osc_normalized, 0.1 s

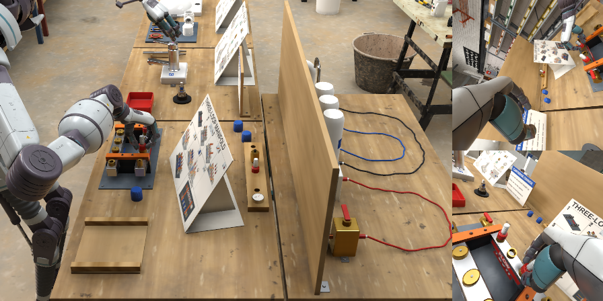R 463 -68 102, -1 2 -100, 90 44 0, 17, tips 18 36 153, 30 74 154, 5 73 154. L 547 367 340, 45 13 -89, -54 83 -15, 36, tips 21 -30 153, 30 -86 154, 6 -86 154. Base. Camera 731 -1713 1185, 2 83 -56, 100 -2 1

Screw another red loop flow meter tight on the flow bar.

[-0.001, 0.002, 0.000, -0.001, -0.006, -0.036, 0.96, 0.000, 0.000, 0.000, 0.000, 0.000, 0.000, 0.000, 0.000, 0.000, 0.000, 0.000, 0.000, 0.000, 0.000, 0.000, 0.39, 0.000, 0.000, 0.000, 0.000, 0.000, 0.000, 0.000, 0.000, 0.000, 0.000, 0.000, 0.000]
